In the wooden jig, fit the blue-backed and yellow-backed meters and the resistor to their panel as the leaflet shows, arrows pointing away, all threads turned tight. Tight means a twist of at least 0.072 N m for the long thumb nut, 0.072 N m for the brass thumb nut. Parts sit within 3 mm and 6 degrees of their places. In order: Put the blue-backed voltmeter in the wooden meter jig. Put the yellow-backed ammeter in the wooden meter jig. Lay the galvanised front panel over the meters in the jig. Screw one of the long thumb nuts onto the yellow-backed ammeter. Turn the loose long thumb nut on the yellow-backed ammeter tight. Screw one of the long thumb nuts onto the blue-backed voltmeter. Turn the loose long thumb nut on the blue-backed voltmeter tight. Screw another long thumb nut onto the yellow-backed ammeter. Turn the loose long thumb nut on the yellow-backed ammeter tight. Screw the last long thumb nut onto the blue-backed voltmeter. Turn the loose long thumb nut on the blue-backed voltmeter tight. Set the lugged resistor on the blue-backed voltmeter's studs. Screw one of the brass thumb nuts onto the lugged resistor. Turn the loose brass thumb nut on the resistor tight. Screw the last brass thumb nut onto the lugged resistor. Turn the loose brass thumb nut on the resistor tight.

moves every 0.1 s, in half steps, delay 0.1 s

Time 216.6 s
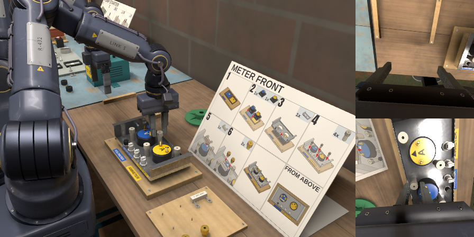C530 R486637465500600500415500448024e420541445 L436619510500600500553500415110e375513493

R499500494502386501500e531466476
R499498497502386501500
R501498498501386498500
R501498498501386498500e538470470
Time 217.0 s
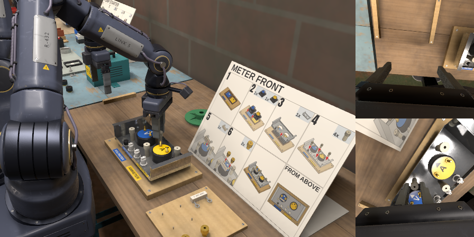C530 R486638464499600500477500403025e427534440 L436619510500600500553500415110e375513493

R499498497502388501500
R499498497500390500500
R498498499500388500500e541478472
R498498499500386500500
